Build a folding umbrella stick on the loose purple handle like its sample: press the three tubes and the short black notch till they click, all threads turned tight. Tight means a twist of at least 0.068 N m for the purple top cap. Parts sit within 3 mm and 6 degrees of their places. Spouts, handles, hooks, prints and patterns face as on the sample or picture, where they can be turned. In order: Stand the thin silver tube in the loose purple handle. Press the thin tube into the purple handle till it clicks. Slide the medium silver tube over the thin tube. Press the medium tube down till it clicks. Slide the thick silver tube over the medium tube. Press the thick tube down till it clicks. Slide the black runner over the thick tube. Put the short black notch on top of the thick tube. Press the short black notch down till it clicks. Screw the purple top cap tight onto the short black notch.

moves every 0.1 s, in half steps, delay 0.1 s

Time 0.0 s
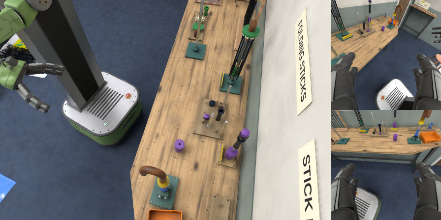C560 R406654359580559493488505401126t518426647i518574647m482574647r482426647e386618434 L473641466514552416407477470126t518574647i518426647m482426647r482574647e401614476

hold
B503498500
B509491501
B518482503
B528474504
B536467504
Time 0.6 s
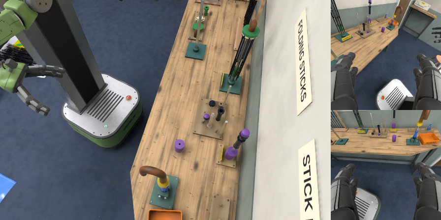C560 R408653352580559493489504401126t518426647i518574647m482574647r482426647e388618425 L475641459515551415407477470126t518574647i518426647m482426647r482574647e403614468

B542461505
B546457506
B548456506
B547456506
B545458506
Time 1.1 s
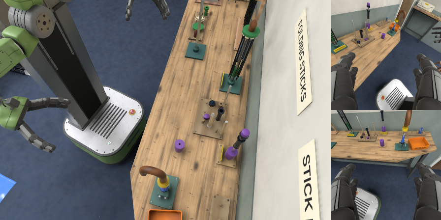C560 R422654316580559496491505401126t518426647i518574647m482574647r482426647e398618394 L486641425516552416408477468126t518574647i518426647m482426647r482574647e412614437

B541462505
B536467504
B528473503
B520481503
B510491502
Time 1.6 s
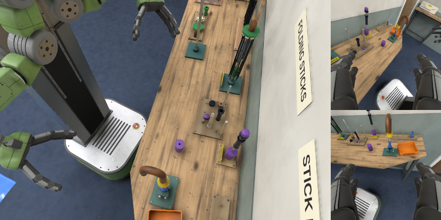C560 R430654295580559497492505400126t518426647i518574647m482574647r482426647e406618371 L493641405517553417409477466126t518574647i518426647m482426647r482574647e419614414

hold
hold
hold
hold
hold
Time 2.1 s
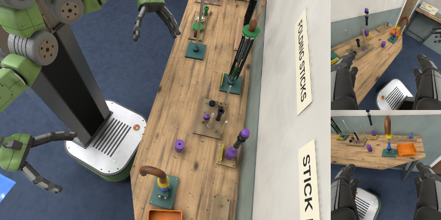C560 R429653297580559497492505400126t518426647i518574647m482574647r482426647e406618371 L492641407518552416409477466126t518574647i518426647m482426647r482574647e419614414

L504500494t500499500i500501500m500501500r500499500
R506510495502498499500t500506500i500494500m500494500r500506500 L510502502t500494500i500506500m500506500r500494500
R510520497501496497500t500512500i500489500m500489500r500511500 L520506515500498500500t500488500i500512500m500512500r500488500
R521536497502492495500t500511500i500489500m500489500r500511500 L542514527501496497500t500489500i500511500m500511500r500489500
R530554492503486492500t500509499i500490499m500490499r500510499 L561520530502494495500t500491500i500511500m500511500r500489500
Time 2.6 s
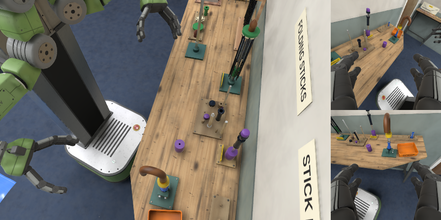C560 R432658296582558500496506400110t518437647i518563647m482563647r482437647e404620369 L497643409519552417409478465110t518563647i518437647m482437647r482563647e423617416

R541574489504482489500t500506500i500489500m500489500r500511500 L583524520504492494500t500494500i500511500m500511500r500489500
R548584490503480488500t500505500i500489500m500489500r500511500 L596528505505488493500t500495500i500511500m500511500r500489500
R553588494504480485500t500505500i500488500m500488500r500512500 L600528481505486491500t500495500i500511500m500511500r500489500
R555586504503480483500t500507500i500489500m500489500r500511500 L595526458506484490500t500493500i500511500m500511500r500489500
R560578522503480483500t500508500i500489500m500489500r500511500 L587522440506484490500t500492500i500511500m500511500r500489500
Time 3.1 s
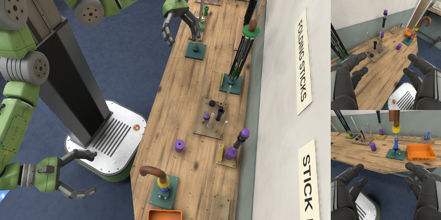C560 R445679295587546518515509402083t518447647i518546647m482546647r482454647e397629357 L521650407529554421411484457084t518553647i518454647m482454647r482546647e433626427

R564566540502482481500t500508500i500488500m500488500r500512500 L577520430506484488500t500492500i500511500m500511500r500489500
R567546556500486482500t500509500i500495500m500495500r500505500 L571518421506484488500t500491500i500512500m500512500r500488500
R569526569498492483500t500509500i500495500m500495500r500505500 L570518420506484488500t500491500i500512500m500512500r500488500
R571508574498498486500t500509500i500496500m500496500r500504500 L572518419504484489500t500492500i500511500m500511500r500489500
R575496573497502488500t500503499i500494499m500494499r500506499 L569518422505484491500t500489500i500506500m500506500r500494500
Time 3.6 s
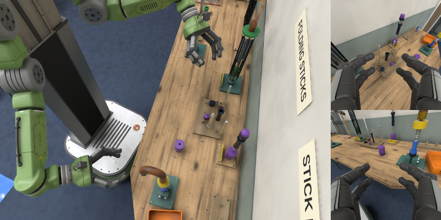C560 R464690309590533528527506404058t518461647i518536647m482536647r482464647e394631357 L542655386543554428417494445052t518539647i518471647m482471647r482529647e438630431

R580492568497506493500t500515497i500476494m500476494r500524494 L563514428505486491500t500488500i500504500m500504500r500496500
R584492559496510495500t500504500i500499500m500499500r500501500 L552512437503488492500t500498499i500503499m500503499r500497499
R590496548496512495500i500506501m500506501r500494501 L534508455501492493500t500491497i500516495m500516495r500484495
R592500538496512497500 L518504473500494496500t500497500i500501500m500501500r500499500
R583504524497510499500 L507502488t500496501
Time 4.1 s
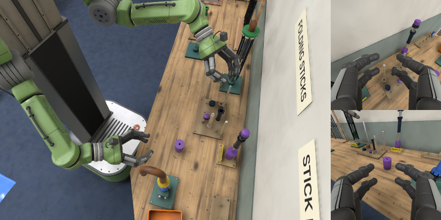C560 R488689323593530520521502402048t518467646i518532646m482532646r482468646e383631358 L554658372553553434422500438028t518526645i518482645m482482645r482518645e446631431

R570508513496510500500 L502500495t500499501i500493502m500493502r500507502
R550508507
R529504504500504500500
R512500501
R503498501 L498498501
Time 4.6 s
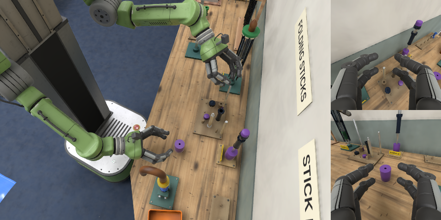C560 R500691325594531515516501401050t518467646i518533646m482533646r482467646e385633352 L555659372553553434422500437034t518525646i518475647m482475647r482525647e447631430

hold
hold
hold
R500498500
hold
R498496501 L496498502
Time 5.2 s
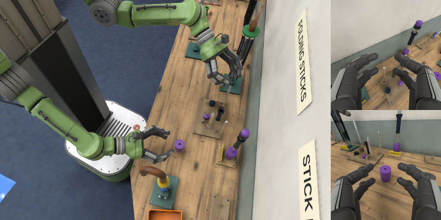C560 R500691324594531515516501401050t518467646i518533646m482533646r482467646e386633352 L555659372553553434422500437034t518525646i518475647m482475647r482525647e447631430

hold
L497496504
hold
L498498501
R499500503 L498500501
R506502504497502499500 L498506501
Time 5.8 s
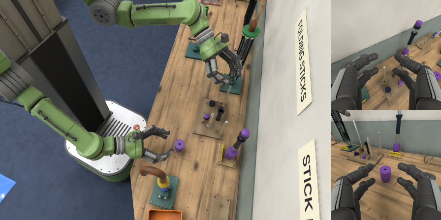C560 R500691325594531515516501401050t518467646i518533646m482533646r482467646e385633352 L555658372553553434422500437034t518525646i518475647m482475647r482525647e447631431

R514506506 L499512503
R526512508 L500516504
R533518509 L500518504502500499500
R537524509 L501518502
R537526507 L503516496
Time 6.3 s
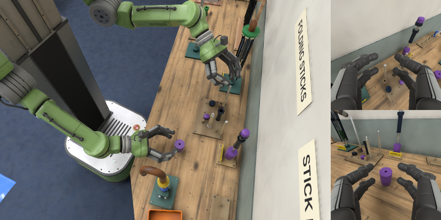C560 R507695326594531514515500401050t518467646i518533646m482533646r482467646e391634348 L555663373553553434422501437034t518525646i518475647m482475647r482525647e447631431

R527520505 L508520489
R515512504 L512524483
R508506503 L509520487
L505514491
L502506495
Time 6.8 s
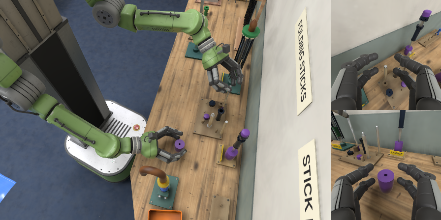C560 R512698327594531514515500401050t518467646i518533646m482533646r482467646e395635345 L558668370553553434422501437034t518525646i518475647m482475647r482525647e450632430

hold
hold
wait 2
R500500500500502500500t500505500i500495500m500495500r500505500 Lt500495500i500505500m500505500r500495500
Rt500510500i500490500m500490500r500510500 L500498500500502500500
R497498499t500503499i500495499m500495499r500505499 Lt500495500i500505500m500505500r500495500
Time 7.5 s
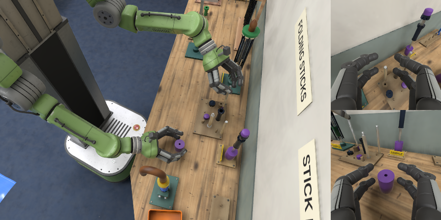C560 R512698327594531513514500401041t518472647i518529646m482529646r482471646e395635345 L558668369553553434422501438027t518521646i518479647m482479647r482521647e450632430

R497498499t500501500i500499500m500499500r500501500 Lt500495500i500505500m500505500r500495500
Rt500503500i500496500m500496500r500504500 L498498501t500495500i500505500m500505500r500495500
Rt500505499i500494499m500494499r500506499 Lt500495500i500505500m500505500r500495500
Rt500501500i500499500m500499500r500501500 Lt500495500i500505500m500505500r500495500
Rt500500501i500499500m500499500r500501500 Lt500495500i500505500m500505500r500495500
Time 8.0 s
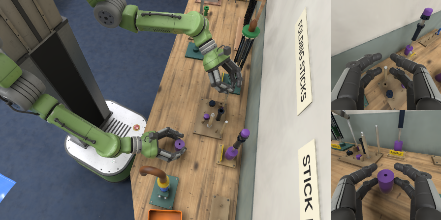C560 R512698327594531513514500401030t518476646i518523646m482524646r482476646e395635345 L558668369553553434422501438014t518515646i518485647m482485647r482515647e451632429

R498500501t500505499i500493498m500491498r500509498 Lt500495500i500505500m500505500r500495500
R498502501500498500500t500511496i500485495m500483495r500516495 Lt500495500i500505500m500505500r500495500
Rt500512496i500483495m500481494r500519494 Lt500495500i500505500m500505500r500495500
Rt500496502i500506503m500500501r500500501 Lt500495500i500505500m500500499r500500499
Lt500499499i500502499m500504498r500496498
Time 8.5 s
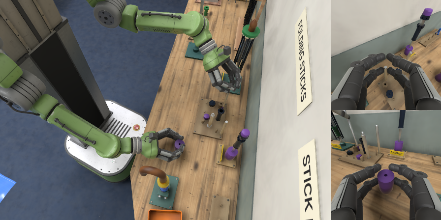C560 R512698327594531514515500401010t518485644i518511643m482523646r482477646e396635345 L558668369553553434422501438000t518506647i518492647m482489647r482511647e451632429

L498498501t500496497i500508495m500511495r500489495
L498488501500498500500i500508496
Rr500502500 L498476501t500497499i500505498m500508497r500492497
L498464501t500499500i500503499m500506498r500494498
L498458501i500503499
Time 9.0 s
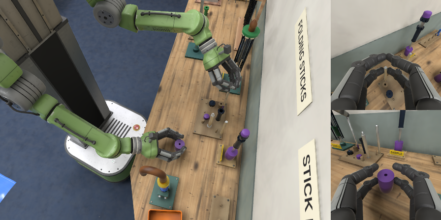C560 R512698327594531514515500401029t518478647i518522647m482524647r482476647e396635345 L558664369553553434422501437000t518506646i518494646m482490647r482510647e450631430

Rm500498500r500502500 L497466499
L496480497t500498499
Rr500503500 L494488496501502502500
L492492497501504502500
Rm500498500 L484496494502506504500
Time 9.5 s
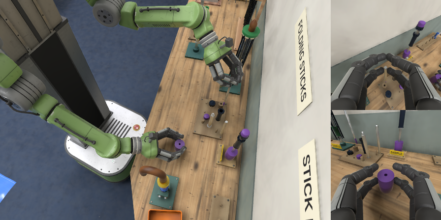C560 R512698327594531514515500401029t518477647i518522647m482524647r482476647e396635345 L557659369552554434422500438000t518507646i518493646m482490647r482510647e450630429

L475500490504510505500
Rm500497500r500503499 L465502483505512506500
L458504478505516506500
Rm500497499 L450500466505520506500
Rr500504499 L445496455503522505500
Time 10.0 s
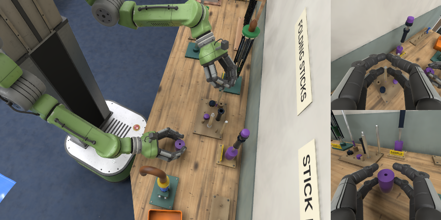C560 R512698327594531514515500401029t518477647i518522647m482524647r482476647e396635345 L548660363541560431414499449000t518507646i518493646m482490647r482510647e449630430

Rm500497499 L440490440502524504500
L438484426498526501500e500504496
Rm500496499 L438478417496526497500e504504494
L440476413494524496500e505502493
L442472412493522495500e508498489
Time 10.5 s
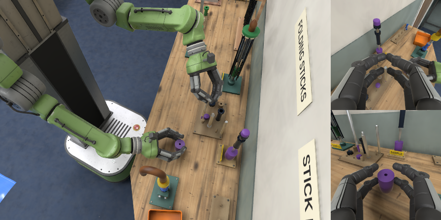C560 R512698327594531514515500401029t518477647i518522647m482524647r482476647e395636345 L531656344525559423405499468000t518507646i518493646m482490647r482510647e449630428

L442476417493522495500e508498489
Rm500496499 L446480429494520496500e508498489
L451484444494516496500e505500491
Rr500505499 L463492465496510497500e498502496
L473496482e496502500
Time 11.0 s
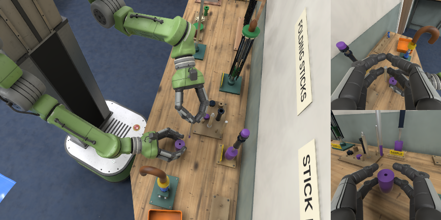C560 R512698327594531514515500401029t518477647i518522647m482523647r482476647e395636345 L518651326515555418401501483000t518507646i518493646m482490647r482510647e450630426

Rr500505498 L479500493500502500500
Rm500495499 L481502498
L483504502502502499500
L483508502
L487512500
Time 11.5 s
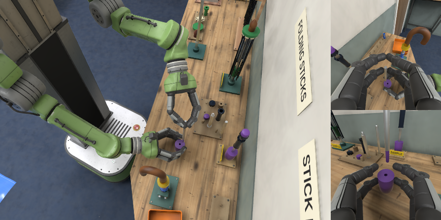C560 R512698327594531514515500401029t518477647i518522647m482523647r482476646e395636345 L514652325514555418401502484000t518507646i518493646m482490647r482510647e448630428

L489514501
Rr500506499 L494514501
L496514502
hold
L498504501
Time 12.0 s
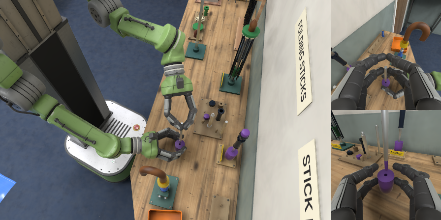C560 R512698327594531514515500401029t518477647i518522647m482523647r482476647e395636345 L512656325514555418401502484000t518507646i518493646m482490647r482510647e447631428

L500500500
hold
hold
hold
Rm500494499r500507499 L497502504
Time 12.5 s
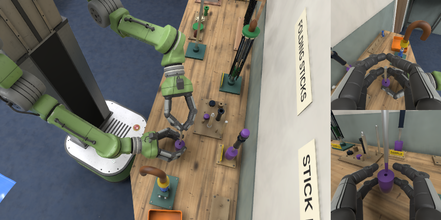C560 R512698327594531514515500401029t518477647i518522647m482523647r482476647e395636345 L512656325514555418401502484000t518507646i518493646m482490647r482510647e447631428

Rm500494498 L495506504
L495510504
L497510504
L499510503
Rr500507498 L498508501
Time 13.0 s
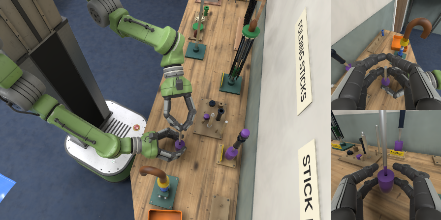C560 R512698327594531514515500401029t518477647i518522647m482523646r482477647e395636345 L512659326514555418401502484000t518507646i518493646m482490647r482510647e446631429

hold
L498504501
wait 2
Rm500493499 L498500501
L498496501
L498494501
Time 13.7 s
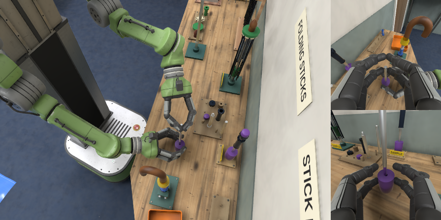C560 R512698327594531514515500401029t518477647i518522647m482524647r482477647e395636345 L512659326514555418401502484000t518507646i518493646m482490647r482510647e446631429

L498492501
Rm500493498r500507498 L500492500
L499496498
L499502498
L498506501
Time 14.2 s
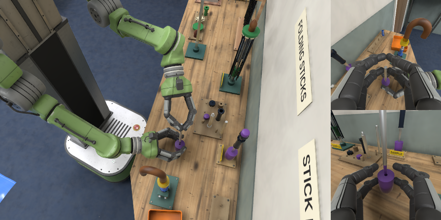C560 R512698327594531514515500401029t518477647i518522647m482523647r482477647e395636345 L512658326514555418401502484000t518507646i518493646m482490647r482510647e446631429

L498508501
L498506501
Rm500493498 L500504500
hold
Rr500507497
